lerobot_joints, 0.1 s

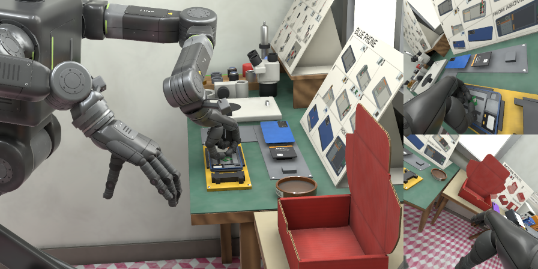R joints 40 110 -43 134 -112 43 -133, 375 -391 868, 0 0 -100, 100 0 0, 96, tips 15 -12 123, 21 106 124, 4 106 125, -13 107 122, -28 104 102. L joints 92 7 -103 97 61 -108 145, 464 23 761, 0 0 -100, -58 -82 0, 0, tips 18 -36 106, 18 -57 107, 6 -44 74, -10 -40 66, -21 -39 60. Torso joints 193. Base. Camera 649 -1332 1329, -16 92 -35, 99 15 -5
{"right_j1.pos": 40.5, "right_j2.pos": 109.7, "right_j3.pos": -42.8, "right_j4.pos": 134.2, "right_j5.pos": -111.9, "right_j6.pos": 42.6, "right_j7.pos": -133.2, "right_grip.pos": 100, "right_thumb_x.pos": 15.0, "right_thumb_y.pos": -12.0, "right_thumb_z.pos": 123.1, "right_index_x.pos": 21.1, "right_index_y.pos": 105.6, "right_index_z.pos": 124.2, "right_middle_x.pos": 4.0, "right_middle_y.pos": 106.3, "right_middle_z.pos": 125.3, "right_ring_x.pos": -12.5, "right_ring_y.pos": 106.7, "right_ring_z.pos": 121.6, "right_little_x.pos": -28.1, "right_little_y.pos": 104.4, "right_little_z.pos": 102.2, "left_j1.pos": 92.4, "left_j2.pos": 6.8, "left_j3.pos": -102.9, "left_j4.pos": 96.6, "left_j5.pos": 61.4, "left_j6.pos": -108.1, "left_j7.pos": 145.0, "left_grip.pos": 0, "left_thumb_x.pos": 17.6, "left_thumb_y.pos": -36.4, "left_thumb_z.pos": 106.3, "left_index_x.pos": 18.5, "left_index_y.pos": -57.4, "left_index_z.pos": 107.4, "left_middle_x.pos": 6.4, "left_middle_y.pos": -43.7, "left_middle_z.pos": 74.1, "left_ring_x.pos": -10.0, "left_ring_y.pos": -40.2, "left_ring_z.pos": 65.8, "left_little_x.pos": -21.3, "left_little_y.pos": -39.0, "left_little_z.pos": 59.7, "t1.pos": 193.1, "forward.pos": 0.0, "left.pos": 0.0, "turn_left.pos": 0.0}

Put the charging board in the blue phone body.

{"right_j1.pos": 40.5, "right_j2.pos": 109.7, "right_j3.pos": -42.8, "right_j4.pos": 134.2, "right_j5.pos": -111.9, "right_j6.pos": 42.6, "right_j7.pos": -133.2, "right_grip.pos": 100, "right_thumb_x.pos": 14.9, "right_thumb_y.pos": -12.0, "right_thumb_z.pos": 123.1, "right_index_x.pos": 21.1, "right_index_y.pos": 105.6, "right_index_z.pos": 124.3, "right_middle_x.pos": 3.9, "right_middle_y.pos": 106.3, "right_middle_z.pos": 125.3, "right_ring_x.pos": -12.6, "right_ring_y.pos": 106.7, "right_ring_z.pos": 121.6, "right_little_x.pos": -28.2, "right_little_y.pos": 104.3, "right_little_z.pos": 102.2, "left_j1.pos": 92.7, "left_j2.pos": 6.9, "left_j3.pos": -102.6, "left_j4.pos": 96.8, "left_j5.pos": 61.7, "left_j6.pos": -108.5, "left_j7.pos": 144.9, "left_grip.pos": 0, "left_thumb_x.pos": 17.3, "left_thumb_y.pos": -36.9, "left_thumb_z.pos": 106.6, "left_index_x.pos": 18.0, "left_index_y.pos": -57.6, "left_index_z.pos": 107.5, "left_middle_x.pos": 6.5, "left_middle_y.pos": -43.8, "left_middle_z.pos": 73.4, "left_ring_x.pos": -10.0, "left_ring_y.pos": -40.3, "left_ring_z.pos": 65.9, "left_little_x.pos": -21.0, "left_little_y.pos": -39.1, "left_little_z.pos": 59.7, "t1.pos": 193.1, "forward.pos": 0.1, "left.pos": -0.2, "turn_left.pos": 0.0}
